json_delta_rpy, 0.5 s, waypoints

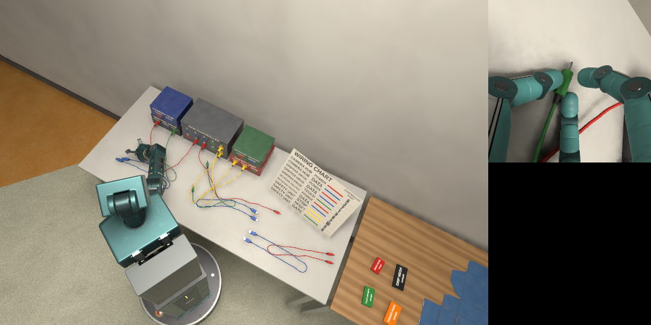R 682 -202 819, 82 -11 -56, 17 -90 41, 18, tips 0 -17 152, 16 9 153, -15 9 152. Base. Camera -364 -35 2449, 34 -33 -88, -58 -81 8

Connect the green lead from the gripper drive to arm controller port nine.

{"arm": {"position": {"x": 0.0, "y": 0.0, "z": -4.0}, "rotation": {"roll": 0.0, "pitch": 0.2, "yaw": 0.0}, "grip": 0.00, "thumb": {"thumb_x": 0.0, "thumb_y": 10.1, "thumb_z": -3.9}, "index": {"index_x": -13.4, "index_y": -8.4, "index_z": -6.2}, "middle": {"middle_x": 12.9, "middle_y": -7.5, "middle_z": -5.9}}}
